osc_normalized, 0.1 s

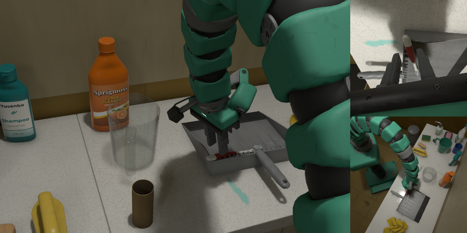R 316 -488 88, -15 -17 -97, 87 -49 -5, 30. Camera 130 213 676, 31 -75 -58, -91 -42 5

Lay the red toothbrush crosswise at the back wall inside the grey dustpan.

[0.004, 0.004, -0.036, 0.016, -0.023, 0.001, 0.45]
